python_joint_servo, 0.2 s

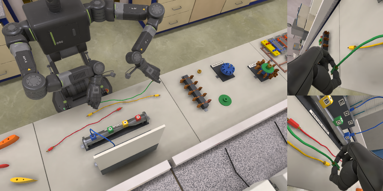R joints 95 5 -102 102 -129 114 -81, 458 -22 63, -3 -42 -91, 98 -20 6, 2, tips 17 34 106, 18 58 108, 6 45 62, -10 43 55, -22 42 51. L joints 101 64 -109 121 37 -92 80, 471 382 61, -9 40 -91, -91 -40 -8, 2, tips 18 -35 106, 19 -58 107, 6 -45 62, -10 -43 56, -22 -42 51. Torso joints 186. Base. Camera 1047 -113 1120, -41 31 -86, 50 86 7
right.servo_j([1.664, 0.080, -1.772, 1.786, -2.243, 1.982, -1.420])
right.gripper.move(0.002)
right.move_thumb(0.017, 0.034, 0.106)
right.move_index(0.018, 0.058, 0.108)
right.move_middle(0.006, 0.045, 0.062)
right.move_ring(-0.010, 0.043, 0.055)
right.move_little(-0.022, 0.042, 0.051)
left.servo_j([1.760, 1.118, -1.909, 2.111, 0.644, -1.603, 1.401])
left.gripper.move(0.002)
left.move_thumb(0.018, -0.035, 0.106)
left.move_index(0.019, -0.058, 0.107)
left.move_middle(0.006, -0.045, 0.062)
left.move_ring(-0.010, -0.043, 0.056)
left.move_little(-0.022, -0.042, 0.051)
torso.move(0.186)
base.move(0.000, 0.000, 0.000)

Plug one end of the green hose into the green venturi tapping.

right.servo_j([1.687, 0.225, -1.707, 1.908, -2.267, 1.902, -1.371])
right.gripper.move(0.000)
right.move_thumb(0.018, 0.042, 0.103)
right.move_index(0.020, 0.049, 0.104)
right.move_middle(0.006, 0.045, 0.063)
right.move_ring(-0.010, 0.042, 0.055)
right.move_little(-0.022, 0.042, 0.050)
left.servo_j([1.773, 1.153, -1.834, 2.140, 0.691, -1.534, 1.493])
left.gripper.move(0.000)
left.move_thumb(0.019, -0.042, 0.103)
left.move_index(0.019, -0.053, 0.105)
left.move_ring(-0.010, -0.044, 0.055)
torso.move(0.185)
